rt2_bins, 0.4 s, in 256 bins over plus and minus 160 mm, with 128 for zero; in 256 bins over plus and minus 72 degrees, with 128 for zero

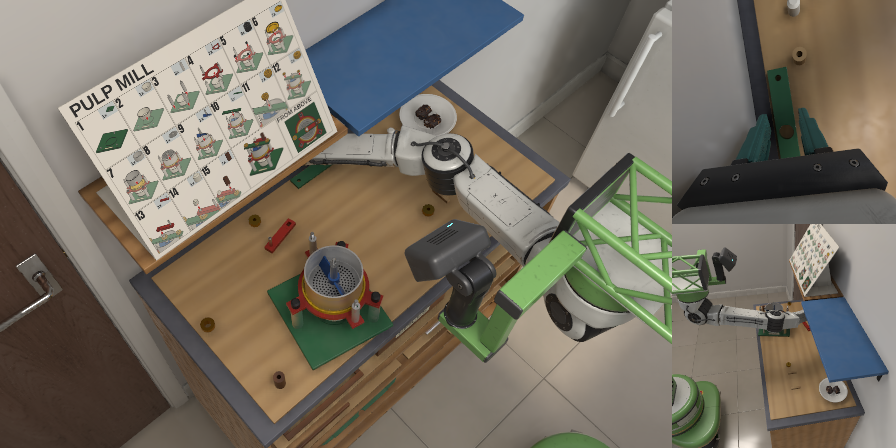R 1025 -67 54, 5 -42 -90, -100 0 -6, 41. Base. Camera 259 621 1359, 39 -36 -85, -67 -74 0

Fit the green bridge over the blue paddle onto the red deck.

0 129 126 125 128 128 127 145 128 128 128
